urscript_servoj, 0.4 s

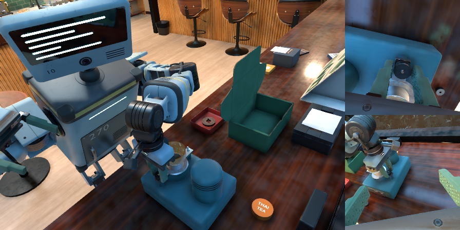R joints 74 82 14 138 -73 77 34, 344 -283 322, 77 49 -42, 51 -86 -7, 110. L joints 129 -4 -83 67 -79 100 -18, 494 -81 132, 1 0 -100, -100 1 -1, 31. Torso joints 427. Base. Camera 846 -325 650, -58 55 -60, 74 66 -12
servoj([1.2923, 1.4277, 0.2489, 2.4112, -1.2775, 1.3401, 0.5982]) # right
rq_move(0) # right
servoj([2.2479, -0.0713, -1.4504, 1.1691, -1.3812, 1.7535, -0.3111]) # left
rq_move(183) # left
set_torso([0.427])
set_base([0.000, 0.000, 0.0000])

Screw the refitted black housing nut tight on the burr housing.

servoj([1.2913, 1.4259, 0.2511, 2.4110, -1.2779, 1.3424, 0.5982]) # right
servoj([2.2732, -0.0700, -1.4860, 1.1681, -1.3450, 1.7297, 0.4741]) # left
set_base([0.000, 0.000, -0.0001])
